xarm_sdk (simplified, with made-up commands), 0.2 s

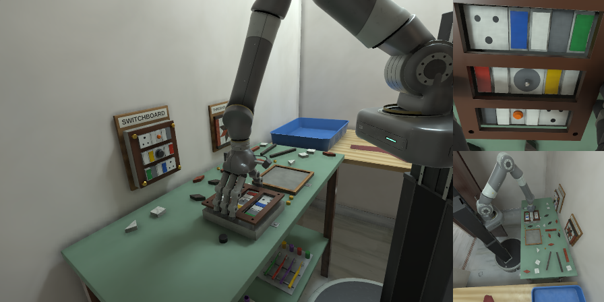R 505 -82 883, 1 2 -100, 62 78 2, 152, tips 0 -107 167, 30 101 171, 0 101 171, -30 101 171. Base. Camera 532 602 1291, 2 -94 -33, -100 0 -8
arm.set_servo_cartesian([505.3, -81.6, 882.9, 179.0, -0.2, 141.6])
arm.set_gripper_position(850)
arm.move_thumb(0.0, -106.6, 166.9)
arm.move_index(30.3, 101.0, 171.4)
arm.move_middle(0.0, 101.1, 171.3)
arm.move_ring(-30.3, 101.1, 171.2)
base.move(0.0, 0.0, 0.0)

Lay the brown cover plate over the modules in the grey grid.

arm.set_servo_cartesian([504.4, -81.1, 879.2, 179.0, -0.2, 141.6])
arm.move_thumb(0.0, -89.6, 175.1)
arm.move_index(30.3, 92.1, 175.3)
arm.move_middle(0.0, 92.1, 175.3)
arm.move_ring(-30.3, 92.1, 175.2)
